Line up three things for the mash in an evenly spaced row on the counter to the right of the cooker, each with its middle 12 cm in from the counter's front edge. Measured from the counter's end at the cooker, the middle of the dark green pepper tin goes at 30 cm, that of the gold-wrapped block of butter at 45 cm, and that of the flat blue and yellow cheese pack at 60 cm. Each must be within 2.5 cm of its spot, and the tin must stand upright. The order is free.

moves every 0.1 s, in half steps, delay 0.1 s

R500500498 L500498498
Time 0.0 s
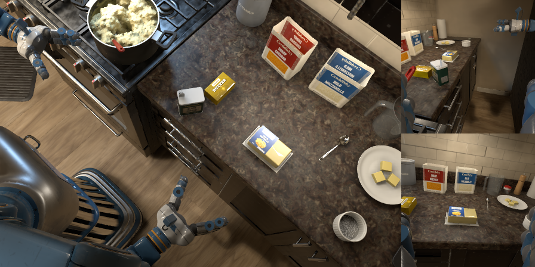C571 R508711275575507566566491426115t500428616i515570617m485570617e468630237 L408712379587507452452494413115t500572616i515429617m485429617e332638390

R500502498
R500506496e500506500 Le500500498
R500512496e500512500 Le498502494
R500518496e500518500 Le496502490
R500522498e500524500 Le496502488
R498528498e500528500 L500496496e496504484
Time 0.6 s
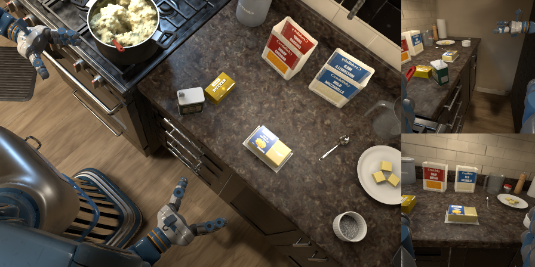C571 R508714275575507566566490426115t500428616i515570617m485570617e468633237 L408712379587507452452494413115t500572616i515429617m485429617e332638389

R498534498e500534500 Le496506482
R500536498e500536500 Le494508480
R500538496e500538502 Le494508480
R500538496e500540502 Le494510480
R500540498e500540500 Le494510478
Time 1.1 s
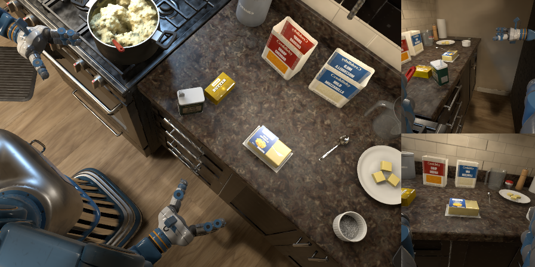C571 R508724275575507566566490426115t500428616i515570617m485570617e468643237 L408712379587507452452494412115t500572616i515429617m485429617e330640384

R500540498e500542500 L500498498e494512478
R500540498e500540500 Le494512478
R500536498e498538500 Le496514478
R498534496e498534500 Le496514480
R498530496e500530500 L498500498e496512482
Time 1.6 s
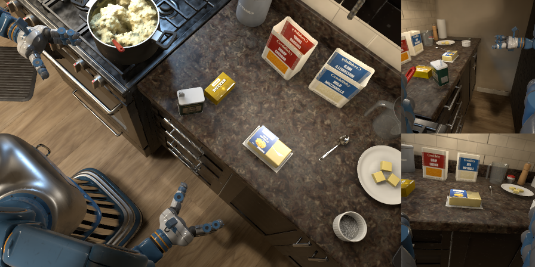C571 R508735275575507566566490426115t500428616i515570617m485570617e468654237 L408712379587507452452494413115t500572616i515429617m485429617e328643378

R500524498e500524502 Le496510486
R500518498e500520502 Le498510490
R500512498e500514500 L500500498
R500508498e500508500
hold
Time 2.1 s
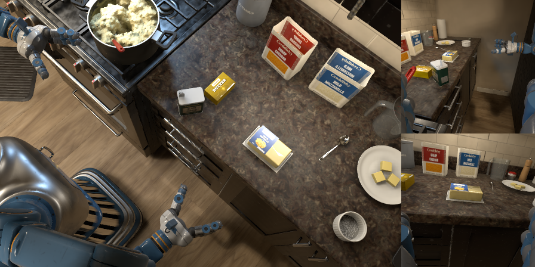C571 R508741275575507566566490426115t500428616i515570617m485570617e468660237 L408712379587507452452494413115t500572616i515429617m485429617e327645374

hold
hold
hold
R508500508500502502500
R518500522498506504500
R535500541496514506500
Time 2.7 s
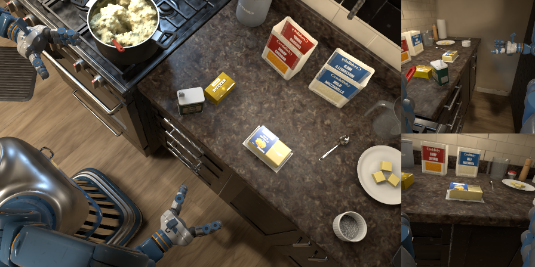C571 R508742275575508565566491425115t500428616i515570617m485570617e468660237 L408712379587507452452494413115t500572616i515429617m485429617e327646374

R547502557494520510500
R551502565492524514500
R551502565492528516500
R549500561494530518500
R545502557494532518500
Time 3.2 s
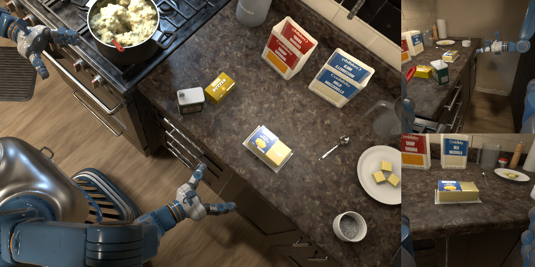C571 R521742291585519549551492415115t500428616i515570617m485570617e467656249 L408712380587507452452494413115t500572616i515429617m485429617e327646374

R545500555494532518500 L500500496
R543500555496530520500
R541500553498530520500
R541502551498530518500
R543502551498530518500
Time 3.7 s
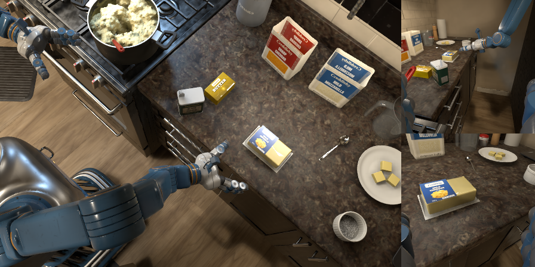C571 R534742307591536523526496403115t500428616i515570617m485570617e466654263 L408712379587507452452494413115t500572616i515429617m485429617e327646374

R543502553500530518500
R543500555500530518500
R545500555502530518500
R551502559504530518500
R553506561504530518500
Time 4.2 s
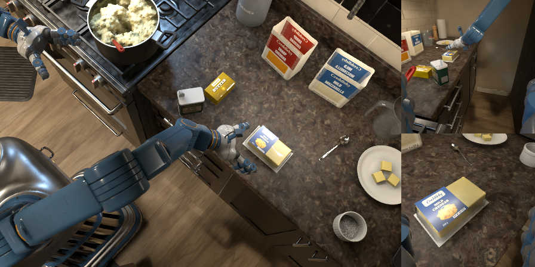C571 R546743323586551497498498400115t500428616i515570617m485570617e466660280 L408712379587507452452494413115t500572616i515429617m485429617e327646374

R553512557504526516500
R549516543504520512500
R534520519504514508500
R520520500502508504500
R508510492
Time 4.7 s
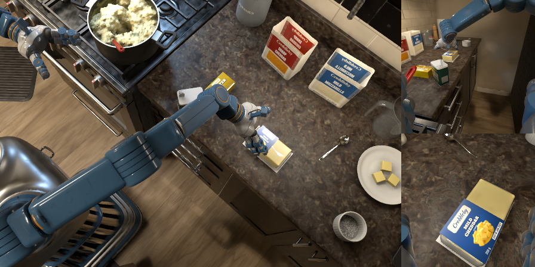C571 R560747337576563481476500403115t500428616i515570617m485570617e470681294 L408712380587507452452494413115t500572616i515429617m485429617e327646374

R500500492
hold
hold
hold
hold
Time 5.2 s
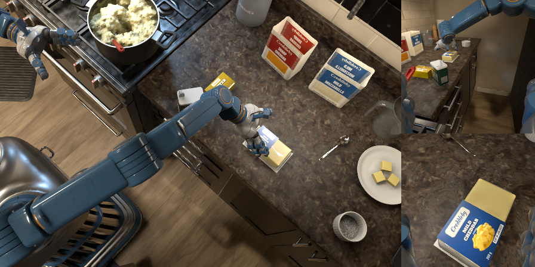C571 R561748336575563481475500403115t500428616i515570617m485570617e470683294 L408712379587507452452494413115t500572616i515429617m485429617e327645373

R502504500
hold
hold
L498498496
hold
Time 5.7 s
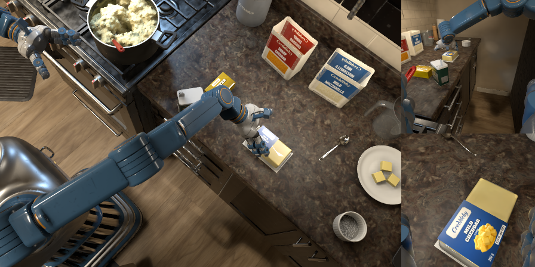C571 R561749336575563480475500403115t500428616i515570617m485570617e470684295 L408712380587507451452494413115t500572616i515429617m485429617e327646374

hold
R502510494
R506522492500498500500
R512538492
R516546492500498500500
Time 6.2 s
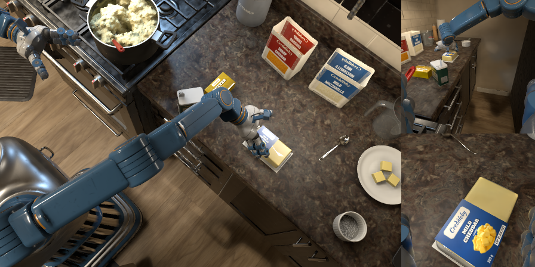C571 R562751335575563481476500403115t500428616i515570617m485570617e471685295 L408712379587507452452494413115t500572616i515429617m485429617e327646373

R514546492
R510536492
R506524494
R502512496t500502500i500497500m500497500
R500506496t500508500i499498501m500492500
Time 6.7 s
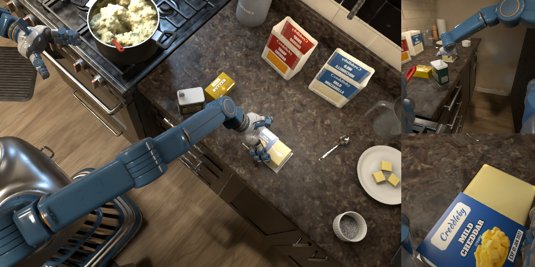C571 R565761334576563481476499403115t500428616i516572617m485570617e472694296 L408712380587507451452494413115t500572616i515429617m485429617e327646373

R500506496t500512500i499498501m500488500
Rt500511499m500497500
Rt500510500m500504500
Rt500500501i500496502m500497501
Rt500498501i500495502
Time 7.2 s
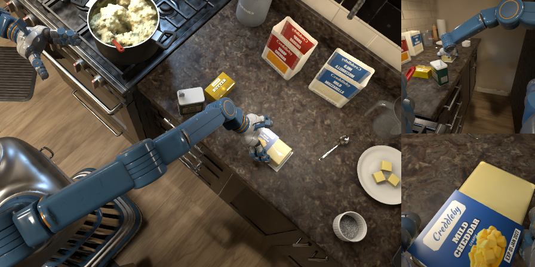C571 R565762334576563481477500403104t500441616i515571617m485565617e472696296 L408712379587507452452494413115t500572616i515429617m485429617e327646374

Rt500500501i500493502m500491501
Rt500503500m500494500
Ri500496500
hold
Rt500502500i500497500
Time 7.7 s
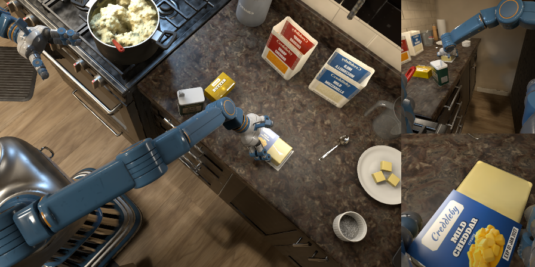C571 R565762334576563481476500403100t500441617i515566618m485561617e472696296 L408712379587507452452494413115t500572616i515429617m485429617e327646373

Rt500504501m500496501
Rt500504501i500496501m500495501
R498498496t500505501i500495501m500494501
Rt500505500i500494501m500493501
Rt500505500i500494501m500492501
R498500498t500506500i500494501m500492501
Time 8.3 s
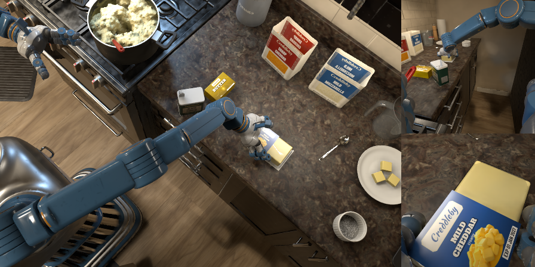C571 R565762334576563481476500403094t500446617i515564618m485560617e472695296 L408712379587507452452494413115t500572616i515429617m485429617e327646374

Rt500506500i500493501m500490501
R500500494t500507500i500492501m500490501
R506500488t500508500i500491501m500489501
R514500478t500509500i500491501m500488501
R519500466t500510499i500491500m500487500
